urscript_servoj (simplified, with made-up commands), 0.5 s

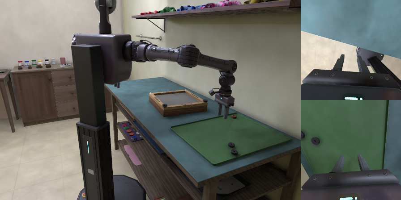R joints 85 106 -101 79 -75 4 -76, 244 -669 113, 0 0 -100, 65 76 0, 43. L joints 99 52 -114 110 -72 -1 121, 434 231 119, 0 0 -100, -44 -90 0, 40. Torso joints 823. Base. Camera -944 -839 608, 83 45 -34, 48 -88 0
right: servoj([1.4848, 1.8468, -1.7545, 1.3823, -1.3115, 0.0755, -1.3228])
right: rq_move(155)
left: servoj([1.7261, 0.9072, -1.9877, 1.9243, -1.2642, -0.0119, 2.1153])
left: rq_move(162)
set_torso([0.823])
set_base([0.000, 0.000, 0.0000])

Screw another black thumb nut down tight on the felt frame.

right: servoj([1.2027, 1.9454, -1.7694, 1.1608, -1.1106, 0.3336, -2.1066])
left: servoj([1.7255, 0.9045, -1.9877, 1.9205, -1.2641, -0.0106, 2.1141])
